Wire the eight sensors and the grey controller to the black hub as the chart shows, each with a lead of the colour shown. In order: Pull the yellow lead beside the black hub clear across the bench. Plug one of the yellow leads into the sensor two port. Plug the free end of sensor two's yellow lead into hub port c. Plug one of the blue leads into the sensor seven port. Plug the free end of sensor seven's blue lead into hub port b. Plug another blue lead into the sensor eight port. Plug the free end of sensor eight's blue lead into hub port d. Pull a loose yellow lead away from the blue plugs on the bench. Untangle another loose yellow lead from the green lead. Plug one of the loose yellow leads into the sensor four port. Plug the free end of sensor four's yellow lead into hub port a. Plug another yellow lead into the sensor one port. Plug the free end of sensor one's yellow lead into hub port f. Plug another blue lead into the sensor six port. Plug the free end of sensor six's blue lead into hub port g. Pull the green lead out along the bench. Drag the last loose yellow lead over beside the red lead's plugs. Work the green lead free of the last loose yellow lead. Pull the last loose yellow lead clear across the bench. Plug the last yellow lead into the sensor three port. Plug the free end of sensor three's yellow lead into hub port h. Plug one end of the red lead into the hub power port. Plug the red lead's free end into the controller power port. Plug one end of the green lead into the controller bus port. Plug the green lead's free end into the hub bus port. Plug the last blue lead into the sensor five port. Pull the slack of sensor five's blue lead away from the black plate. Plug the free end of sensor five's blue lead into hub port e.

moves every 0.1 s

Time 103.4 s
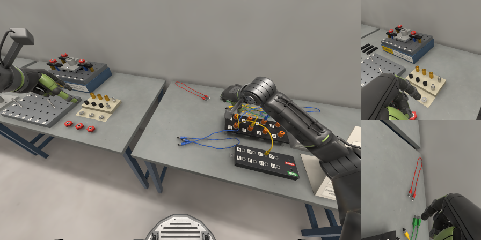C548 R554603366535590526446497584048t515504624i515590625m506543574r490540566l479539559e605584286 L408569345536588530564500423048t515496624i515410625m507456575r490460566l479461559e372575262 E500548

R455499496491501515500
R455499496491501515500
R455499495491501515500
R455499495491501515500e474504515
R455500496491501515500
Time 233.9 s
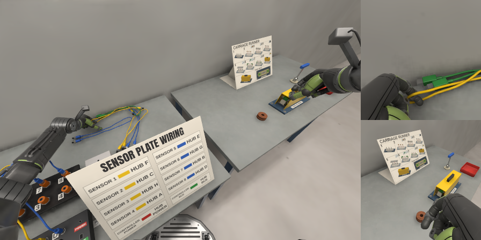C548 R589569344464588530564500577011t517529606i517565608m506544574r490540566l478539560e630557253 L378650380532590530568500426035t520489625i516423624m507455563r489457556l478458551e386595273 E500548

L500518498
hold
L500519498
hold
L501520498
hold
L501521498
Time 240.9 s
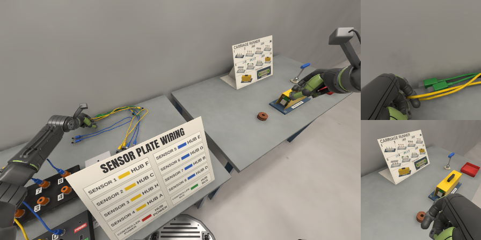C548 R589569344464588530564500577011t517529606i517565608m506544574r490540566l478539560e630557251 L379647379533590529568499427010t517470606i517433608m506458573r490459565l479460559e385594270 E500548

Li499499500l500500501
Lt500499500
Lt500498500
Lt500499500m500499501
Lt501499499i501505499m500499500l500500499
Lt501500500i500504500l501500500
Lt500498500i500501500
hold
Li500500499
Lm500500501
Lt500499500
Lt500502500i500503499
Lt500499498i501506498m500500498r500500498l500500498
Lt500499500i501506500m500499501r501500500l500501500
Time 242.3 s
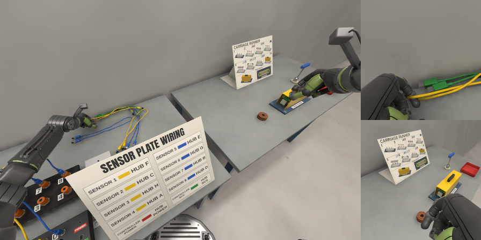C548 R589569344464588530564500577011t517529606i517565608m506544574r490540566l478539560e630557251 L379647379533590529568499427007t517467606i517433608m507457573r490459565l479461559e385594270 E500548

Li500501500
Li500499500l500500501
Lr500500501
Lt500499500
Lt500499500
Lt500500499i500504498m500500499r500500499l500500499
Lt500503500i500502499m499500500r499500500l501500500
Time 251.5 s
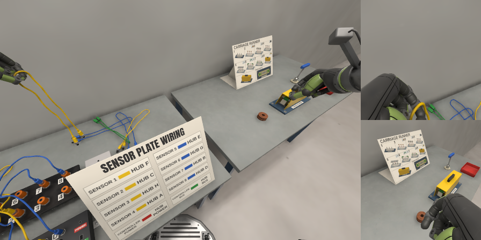C548 R589569344464588530564500577011t517529606i517565608m506544574r490540566l478539560e631557252 L387553341539590521549499413000t517462606i520452607m507455563r490457556l478458551e367564256 E500548

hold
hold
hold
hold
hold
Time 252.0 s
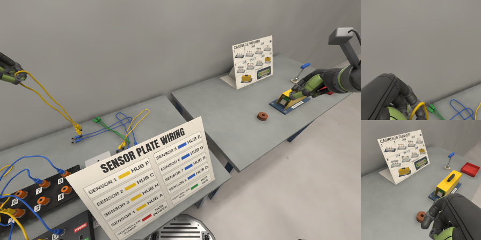C548 R589569344464588530564500577011t517529606i517565608m506544574r490540566l478539560e630557252 L387553341539590521549499413000t517462606i520452607m507455563r490457556l478458551e367564256 E500548

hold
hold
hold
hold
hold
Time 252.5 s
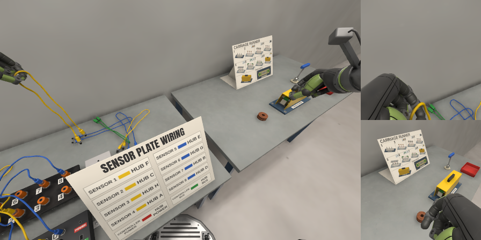C548 R589569344464588530564500577011t517529606i517565608m506544574r490540566l478539560e631557252 L387553341539590521548499413000t517462606i520452607m507455563r490457556l478458551e367564256 E500548

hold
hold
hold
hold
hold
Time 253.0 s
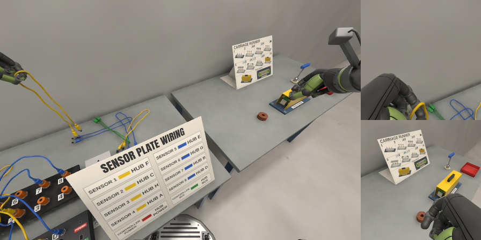C548 R589569344464588530564500577011t517529606i517565608m506544574r490540566l478539560e631557252 L387553341539590521549499413000t517462606i520452607m507455563r490457556l478458551e367564256 E500548

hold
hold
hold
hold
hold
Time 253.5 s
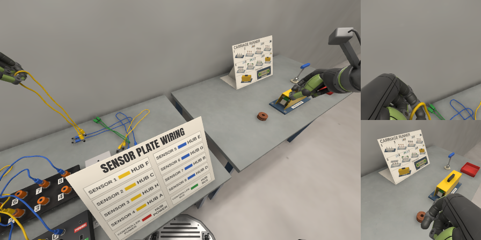C548 R589569344464588530564500577011t517529606i517565608m506544574r490540566l478539560e631557252 L387553341539590521549499413000t517462606i520452607m507455563r490457556l478458551e367564256 E500548

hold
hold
L501509499
L500522499
L498537498e504529489
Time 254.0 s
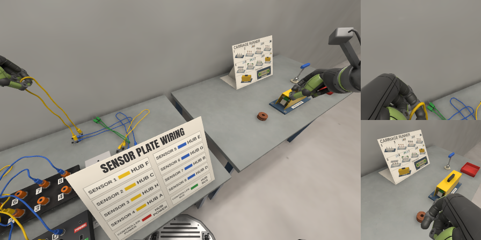C548 R589569344464588530564500577011t517529606i517565608m506544574r490540566l478539560e630557251 L387560341539590521549500413000t517462606i520452607m507455563r490457556l478458551e367566254 E500548

L494546497e509542490
L486549495e512544488
L478547492
L472544489
L470542488
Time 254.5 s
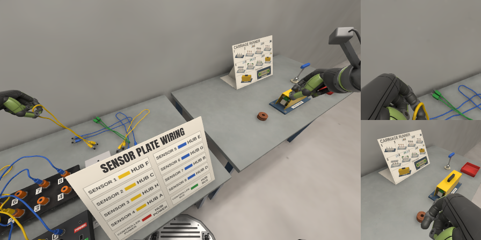C548 R589568344464588530564500577011t517529606i517565608m506544574r490540566l478539560e630557252 L376586337539590521549499413000t517462606i520452607m507455563r490457556l478458551e373588246 E500548

L469541488
L469541489
L469541489
L470541489
L470541489
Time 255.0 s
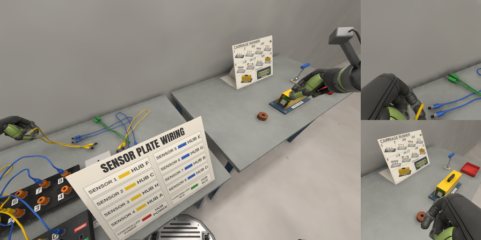C548 R589568344464588530564500577011t517529606i517565608m506544574r490540566l478539560e631557252 L359609332539590521549499413000t517462606i520452607m507455563r490457556l478458551e379599239 E500548

L470541489
L470542490
L470542490
L471542490
L470542489
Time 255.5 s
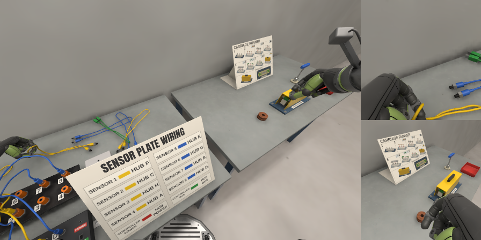C548 R589568344464588530564500577011t517529606i517565608m506544574r490540566l478539560e631557252 L342633327539590521549499413000t517462606i520452607m507455563r490457556l478458551e382602238 E500548

L469541489
L470539489
L475531491
L482522494
L490511496
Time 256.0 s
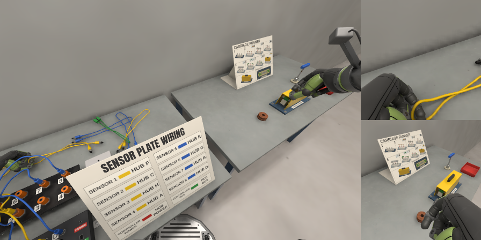C548 R589568344464588530564500577011t517529606i517565608m506544574r490540566l478539560e631557252 L329651322539589521549499413000t517462606i520452607m507455563r490457556l478458551e381599247 E500548

hold
hold
hold
hold
Lt502486494i503512492
Lt501497505i499499506m500500502r500500503l501501502
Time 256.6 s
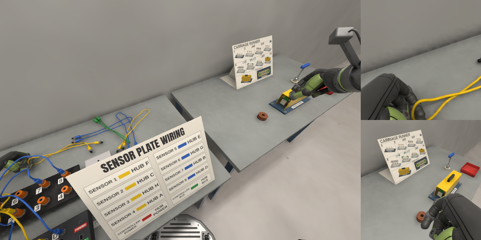C548 R589568344464588530564500577011t517529606i517565608m506544574r490540566l478539560e631557252 L329651322539590521549499413000t517462606i520452607m507455563r490457556l478458551e381599248 E500548

Lt499520516i496477515m500502507r500501504l500501504
Lt498533516i495461515m500501507r500502508l501502507
Lr500501504l501502506
Lt498520503i499476503m499500506
Lt498512500i500484500r500500502l500500502
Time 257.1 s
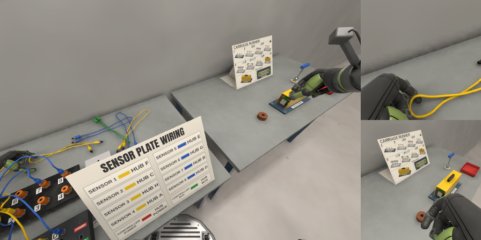C548 R589568344464588530564500577011t517529606i517565608m506544574r490540566l478539560e630557252 L328650323538590522549500413042t516493624i515415624m506456571r490459563l479461558e380599248 E500548

Lt498509500i500488500r500501503
Lr500500502
Li500498500r500500501
Lt498496500i500505501
Lt499487501i500513502m500500498r500500499l500500499
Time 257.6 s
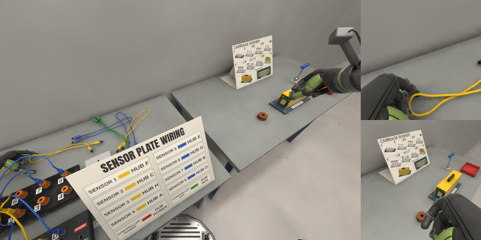C548 R589568344464588530564500577011t517529606i517565608m506544574r490540566l478539560e630557252 L328650323539590521549500413056t516501624i515404625m506456574r490459565l479461560e380599248 E500548

Lt500478500i501523501m501500497r500500497l501500497
Lt500471498i501530499m501500497
Lt500479497i501522498m500500497r500500497l501499497
Lt500494498i500507499m500500497r500500497
Lt499507500i499493501m500500497l500500498
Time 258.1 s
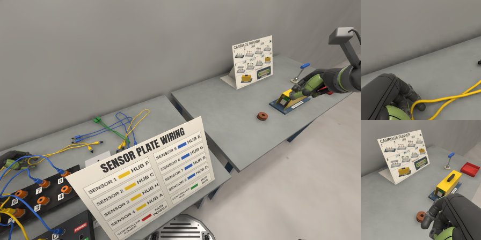C548 R589568344464588530564500577011t517529606i517565608m506544574r490540566l478539560e630557252 L328650323538590522549500413012t516471622i517433624m506456570r490459561l479460556e380599248 E500548

Lt499525501i498476500m500500503r500500502l500501502
L500499498t499522501i498472499m500500505
L496487497t498516501i498473498m500500505
L495472497t500506500r500500502l500500502
L504460502500501500500t500501500i500502500
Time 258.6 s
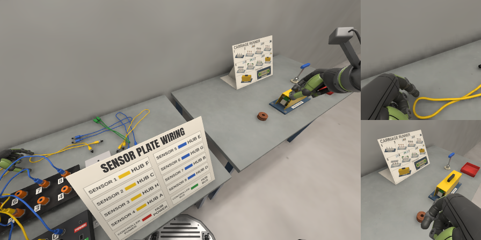C548 R589568344464588530564500577011t517529606i517565608m506544574r490540566l478539560e631557252 L327644322539590521549500413052t514497624i515402623m506457574r491460564l479461558e379597245 E500548

L518461508500503500500i501508501r500500502l500500502
L534475515500505500500
L545489520500506499500
L548495523501507498500
L548496523501507499500
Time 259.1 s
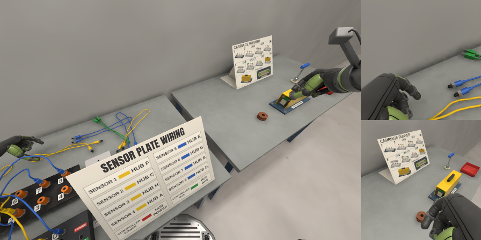C548 R589568344464588530564500577011t517529606i517565608m506544574r490540566l478539560e630557252 L345633330541590518541500409048t515496624i515409624m506456574r491460565l479461560e382601242 E500548

L548496523500507499500
L549496523500507498500
L548496523501506498500
L547499522501506499500
L544508520501506499500
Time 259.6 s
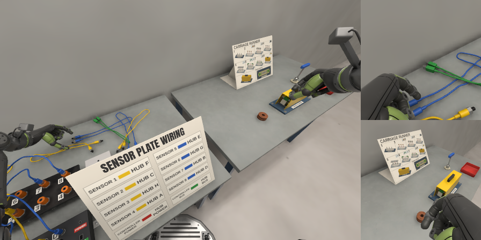C548 R589568344464588530564500577011t517529606i517565608m506544574r490540566l478539560e630557252 L372632343544589513529499404048t515496624i515410624m506456574r491460566l479461560e387606247 E500548

L537516516501505499500
L522522508
L510521502
L503512499
hold
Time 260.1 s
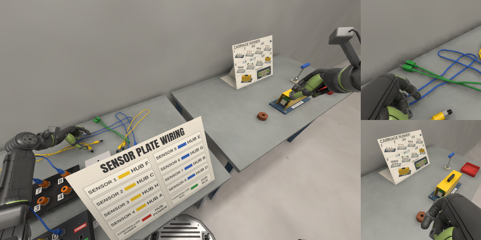C548 R589568344464588530564500577011t517529606i517565608m506544574r490540566l478539560e630557252 L383641347545588511525500403048t515496624i515410624m506456574r491460566l479461560e392611249 E500548

hold
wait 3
L499499499
hold
hold
L500500507500497500500
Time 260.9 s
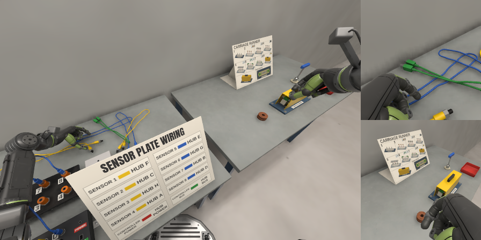C548 R589568344464588530564500577011t517529606i517565608m506544574r490540566l478539560e630557252 L383641347545588511525500403048t515496624i515410624m506456574r491460566l479461560e392611249 E500548

L501504515500495500500
L502511517500494500500
L501516513501495500500
L501514506
L500507500
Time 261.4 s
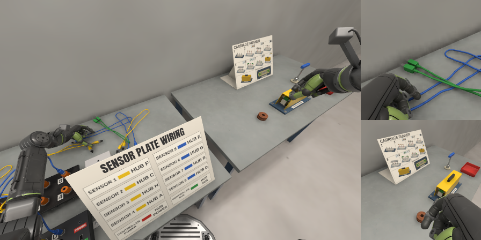C548 R589569344464588530564500577011t517529606i517565608m506544574r490540566l478539560e630557251 L383647355545588515533500406048t515496624i515410624m506456574r491460566l479461560e396613254 E500548

L501503494
L503500490
L504499488
L504499488
L503499492
